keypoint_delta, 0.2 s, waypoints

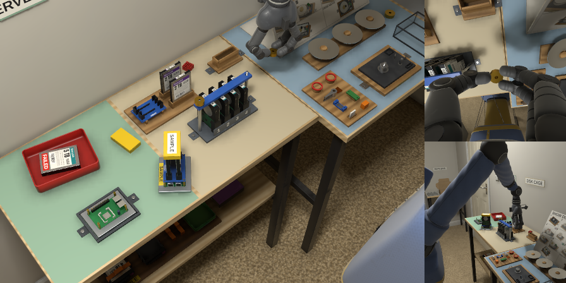R 168 1029 1100, 0 100 0, 89 0 45, 14, tips 0 -19 158, 15 17 161, -15 17 160. Camera 1170, 0 79 61, 100 0 0

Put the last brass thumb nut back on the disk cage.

R471460480521500496475500504t500512493i500487493m500487493
